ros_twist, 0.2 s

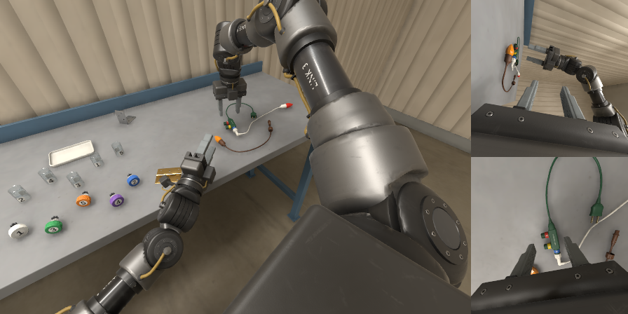R 625 -575 70, 12 -7 -99, -49 -87 0, 56. L 487 -358 107, 44 -87 22, -10 20 97, 45. Camera 108 -62 486, 51 -54 -67, -73 -69 0

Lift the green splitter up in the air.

right_twist: {linear: {x: 0.018, y: -0.013, z: -0.087}, angular: {x: 0.00, y: 0.00, z: 0.00}}
right_gripper: {position: 0.056}
left_twist: {linear: {x: 0.000, y: 0.000, z: 0.000}, angular: {x: 0.00, y: 0.00, z: 0.00}}
left_gripper: {position: 0.045}
